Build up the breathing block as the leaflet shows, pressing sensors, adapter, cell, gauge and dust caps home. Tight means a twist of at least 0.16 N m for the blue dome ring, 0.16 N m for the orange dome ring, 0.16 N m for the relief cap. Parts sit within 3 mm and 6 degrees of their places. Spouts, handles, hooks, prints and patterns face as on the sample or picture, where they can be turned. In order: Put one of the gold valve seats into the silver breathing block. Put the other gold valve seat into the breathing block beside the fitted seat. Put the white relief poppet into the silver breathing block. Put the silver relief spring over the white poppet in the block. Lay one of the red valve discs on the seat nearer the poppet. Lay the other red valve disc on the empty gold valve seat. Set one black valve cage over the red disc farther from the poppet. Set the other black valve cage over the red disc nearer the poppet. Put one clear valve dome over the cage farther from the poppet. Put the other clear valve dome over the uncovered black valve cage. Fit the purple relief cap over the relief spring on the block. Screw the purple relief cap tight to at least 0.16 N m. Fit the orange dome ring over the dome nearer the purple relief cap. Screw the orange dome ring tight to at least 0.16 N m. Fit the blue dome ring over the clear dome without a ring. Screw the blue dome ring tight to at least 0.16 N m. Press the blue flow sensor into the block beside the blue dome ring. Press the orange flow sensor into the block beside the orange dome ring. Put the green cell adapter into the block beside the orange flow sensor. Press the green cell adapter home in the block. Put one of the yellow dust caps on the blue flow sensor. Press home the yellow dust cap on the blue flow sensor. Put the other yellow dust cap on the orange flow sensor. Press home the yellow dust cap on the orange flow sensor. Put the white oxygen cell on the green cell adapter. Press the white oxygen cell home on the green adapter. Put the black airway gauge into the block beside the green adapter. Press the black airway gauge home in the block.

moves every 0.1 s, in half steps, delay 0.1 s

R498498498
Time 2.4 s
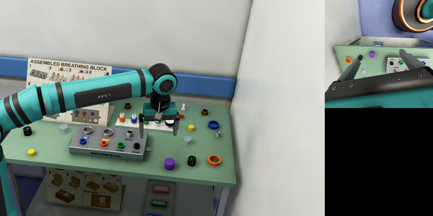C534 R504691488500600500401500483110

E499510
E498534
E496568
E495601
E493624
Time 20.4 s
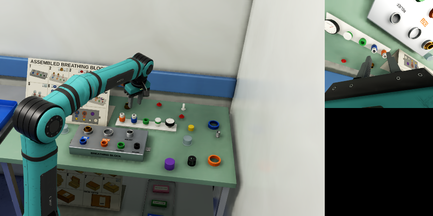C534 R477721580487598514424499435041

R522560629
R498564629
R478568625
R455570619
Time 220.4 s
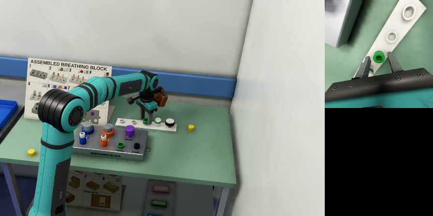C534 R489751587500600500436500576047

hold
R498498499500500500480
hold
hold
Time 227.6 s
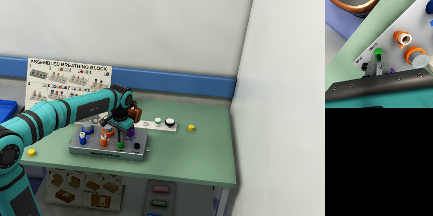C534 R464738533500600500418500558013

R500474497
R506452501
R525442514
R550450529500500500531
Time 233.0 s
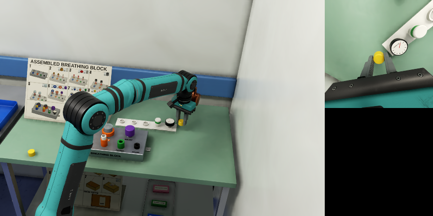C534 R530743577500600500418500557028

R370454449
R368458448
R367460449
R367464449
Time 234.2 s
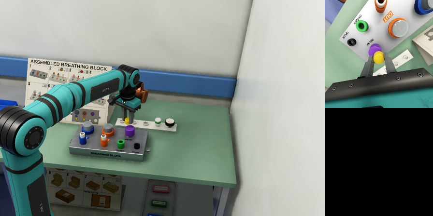C534 R467727554500600500418500557028

R363482447
R363486447
R363490447
R367496449
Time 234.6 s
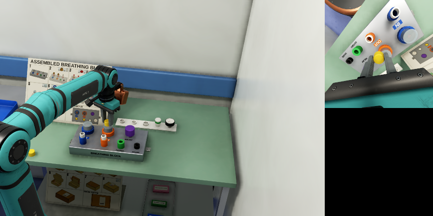C534 R446725545501600500418501557028

R376504452
R391514456
R419520468
R449522479
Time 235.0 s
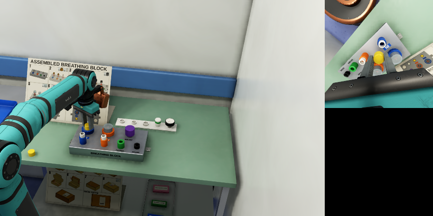C534 R427726538501600500418501557028

R474516491
hold
R496502498
hold
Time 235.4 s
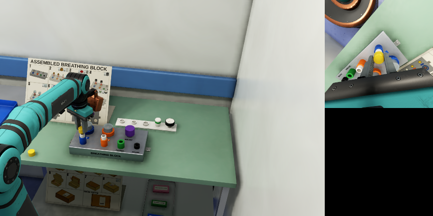C534 R422728537500600500418500557028

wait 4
R502498499
hold
hold
R500504497
R500510497
R500518497
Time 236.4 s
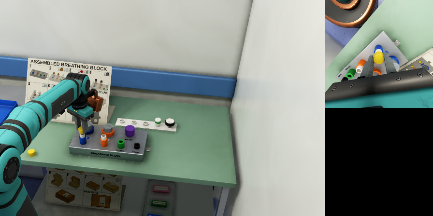C534 R422729537500600500418500557028

R500522497
R500524497
R500522497
R502516499
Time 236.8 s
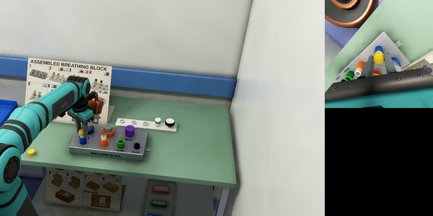C534 R422733536500600500418500557028

R500510500
hold
hold
hold
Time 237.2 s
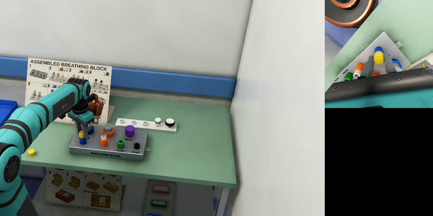C534 R422735536500600500418500557028

hold
R500500497502502499512
hold
hold
R499498498500500500500
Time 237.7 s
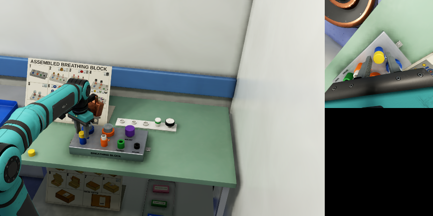C534 R422735536500600500418500558040

R500488500
R500472500
R500464497
R500468497
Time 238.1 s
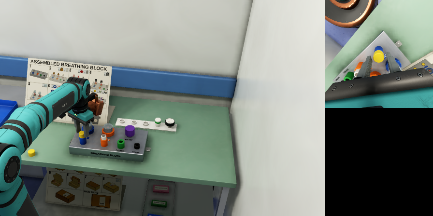C534 R422733537500600500418500558040

R500478497
hold
hold
hold
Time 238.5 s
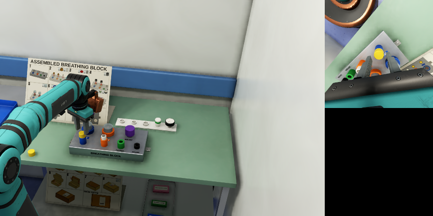C534 R422730536500600500418500558040

R499498498500500500473
hold
hold
hold
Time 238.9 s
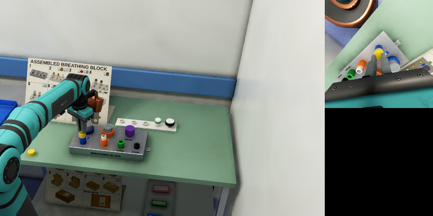C534 R422730536500600500418500558013

R500500497
R500506497
R500514497
R499518498
R500518500
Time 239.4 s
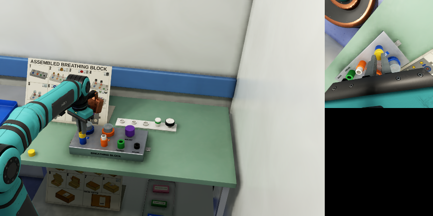C534 R422731536500600500418500558013

R500520500
R500526500
R500530500
R499532498
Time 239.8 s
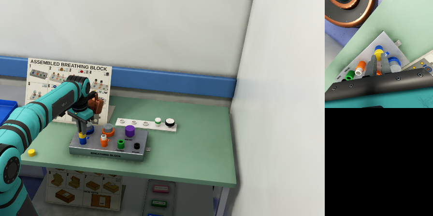C534 R422732536500600500418500558013

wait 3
R500518500
R500502500
R500478500
R496456498
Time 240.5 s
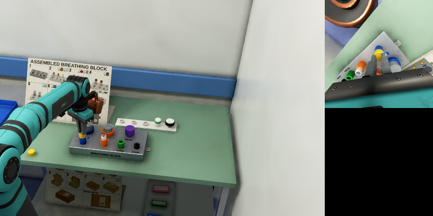C534 R422732536500600500418500558013

R473456492
R444472483502500499531
R412498479
R388516477
